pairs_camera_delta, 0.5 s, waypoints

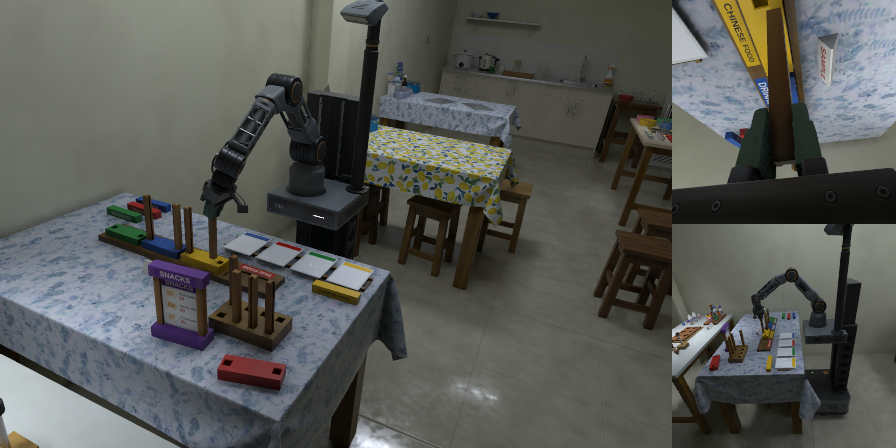R -379 -37 1454, -42 74 53, -42 36 -83, 17. Base. Camera 839, 8 -90 -42

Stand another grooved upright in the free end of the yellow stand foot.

position x=+16 y=+10 z=+17 rotation rx=+0.1 ry=-0.1 rz=-0.2 grip=-17 | base forward=+0 left=+0 turn_left=+0.0
